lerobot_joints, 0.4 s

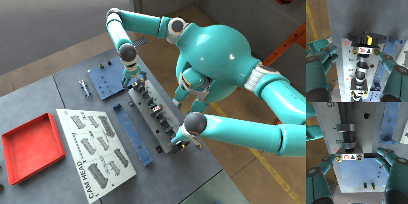R joints 84 79 -52 125 104 -98 82, 366 -237 159, 0 0 -100, 97 -25 0, 100, tips 0 -62 145, 12 56 147, -12 55 146. L joints 128 62 -105 110 -64 72 50, 423 137 160, 0 -1 -100, 97 -25 0, 100, tips 0 62 144, 12 -56 147, -12 -55 146. Torso joints 471. Base. Camera 597 123 822, -29 -29 -91, -68 73 -1
{"right_j1.pos": 84.1, "right_j2.pos": 78.7, "right_j3.pos": -51.8, "right_j4.pos": 124.6, "right_j5.pos": 104.3, "right_j6.pos": -98.3, "right_j7.pos": 82.0, "right_grip.pos": 79, "right_thumb_x.pos": 0.0, "right_thumb_y.pos": -61.7, "right_thumb_z.pos": 144.7, "right_index_x.pos": 11.5, "right_index_y.pos": 55.6, "right_index_z.pos": 146.7, "right_middle_x.pos": -11.5, "right_middle_y.pos": 55.3, "right_middle_z.pos": 146.3, "left_j1.pos": 127.6, "left_j2.pos": 62.0, "left_j3.pos": -104.6, "left_j4.pos": 110.2, "left_j5.pos": -63.6, "left_j6.pos": 72.3, "left_j7.pos": 50.5, "left_grip.pos": 80, "left_thumb_x.pos": 0.0, "left_thumb_y.pos": 62.1, "left_thumb_z.pos": 144.4, "left_index_x.pos": 11.5, "left_index_y.pos": -55.7, "left_index_z.pos": 146.7, "left_middle_x.pos": -11.5, "left_middle_y.pos": -54.9, "left_middle_z.pos": 146.3, "t1.pos": 471.2, "forward.pos": 0.0, "left.pos": 0.0, "turn_left.pos": 0.0}

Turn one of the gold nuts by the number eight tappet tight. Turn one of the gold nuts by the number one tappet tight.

{"right_j1.pos": 82.4, "right_j2.pos": 82.6, "right_j3.pos": -50.2, "right_j4.pos": 127.9, "right_j5.pos": 105.5, "right_j6.pos": -97.2, "right_j7.pos": 81.6, "right_grip.pos": 75, "right_thumb_x.pos": 0.0, "right_thumb_y.pos": -56.6, "right_thumb_z.pos": 145.2, "right_index_x.pos": 11.5, "right_index_y.pos": 56.0, "right_index_z.pos": 146.7, "right_middle_x.pos": -11.5, "right_middle_y.pos": 55.7, "right_middle_z.pos": 146.3, "left_j1.pos": 126.0, "left_j2.pos": 62.8, "left_j3.pos": -104.4, "left_j4.pos": 107.4, "left_j5.pos": -63.9, "left_j6.pos": 73.5, "left_j7.pos": 46.8, "left_grip.pos": 74, "left_thumb_x.pos": 0.0, "left_thumb_y.pos": 55.1, "left_thumb_z.pos": 145.4, "left_index_x.pos": 11.5, "left_index_y.pos": -56.0, "left_index_z.pos": 146.3, "left_middle_x.pos": -11.5, "left_middle_y.pos": -55.2, "left_middle_z.pos": 146.2, "t1.pos": 471.2, "forward.pos": -0.1, "left.pos": 0.0, "turn_left.pos": 0.0}
